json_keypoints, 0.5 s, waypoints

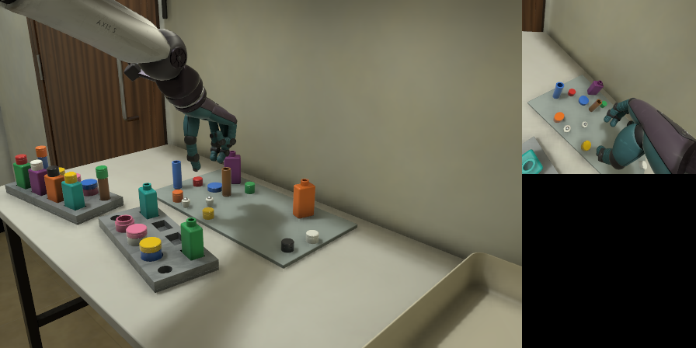R 598 60 126, 0 1 -100, 99 11 0, 43, tips 15 17 124, 24 76 125, 6 76 125, -10 40 65, -21 39 59. Base. Camera 32 -572 430, 70 61 -37, 66 -75 1
{"arm": {"points": [598.5, 59.5, 245.8, 566.7, 56.8, 125.8, 629.8, 63.8, 125.8], "thumb": [14.9, 17.4, 124.0], "index": [24.2, 76.1, 125.5], "middle": [6.3, 75.7, 124.9], "ring": [-9.6, 40.3, 65.1], "little": [-21.4, 39.3, 59.5]}, "base": [0.0, 0.0, 0.000]}

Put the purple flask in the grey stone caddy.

{"arm": {"points": [742.0, 139.4, 230.6, 717.8, 119.2, 110.5, 765.7, 161.1, 110.7], "thumb": [15.0, 16.7, 124.0], "index": [24.2, 76.5, 125.5], "middle": [6.2, 76.4, 124.9], "ring": [-9.6, 40.3, 65.8], "little": [-20.9, 39.1, 59.5]}, "base": [-0.1, 0.2, 0.000]}
